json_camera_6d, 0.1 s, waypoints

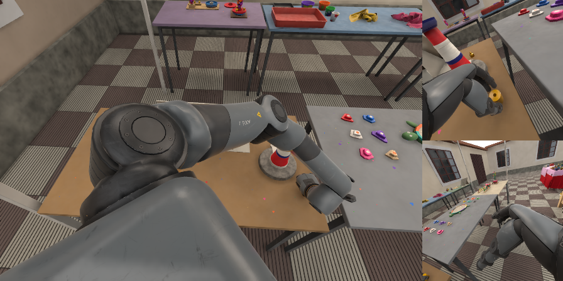R 503 376 220, 7 -17 98, 100 0 -7, 96, tips 17 -13 122, 29 106 124, 6 107 125, -18 107 121. L 397 204 779, 28 58 77, 7 78 -62, 38, tips 17 -18 124, 26 -72 125, 6 -74 124, -13 -40 67. Base. Head 56 52. Camera 778, 0 -62 -79
{"right": {"position": [0.503, 0.376, 0.220], "rotation": [-0.015, -0.985, -0.169, 0.997, -0.003, -0.071], "gripper": 0.096, "thumb": [0.017, -0.013, 0.122], "index": [0.029, 0.106, 0.124], "middle": [0.006, 0.107, 0.125], "ring": [-0.018, 0.107, 0.121]}, "left": {"position": [0.397, 0.204, 0.779], "rotation": [0.958, -0.226, -0.174, 0.073, 0.784, -0.616], "gripper": 0.038, "thumb": [0.017, -0.018, 0.124], "index": [0.026, -0.072, 0.125], "middle": [0.006, -0.074, 0.124], "ring": [-0.013, -0.040, 0.067]}, "base": [0.000, 0.000, 0.000], "head": [0.986, 0.908]}

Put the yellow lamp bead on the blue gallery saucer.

{"right": {"position": [0.503, 0.376, 0.220], "rotation": [-0.015, -0.985, -0.170, 0.997, -0.003, -0.071], "gripper": 0.096, "thumb": [0.017, -0.013, 0.122], "index": [0.029, 0.106, 0.124], "middle": [0.006, 0.107, 0.125], "ring": [-0.018, 0.107, 0.121]}, "left": {"position": [0.399, 0.207, 0.783], "rotation": [0.958, -0.230, -0.171, 0.079, 0.785, -0.615], "gripper": 0.028, "thumb": [0.017, -0.023, 0.124], "index": [0.026, -0.067, 0.125], "middle": [0.006, -0.067, 0.124], "ring": [-0.013, -0.040, 0.067]}, "base": [0.000, 0.000, 0.000], "head": [0.977, 0.908]}
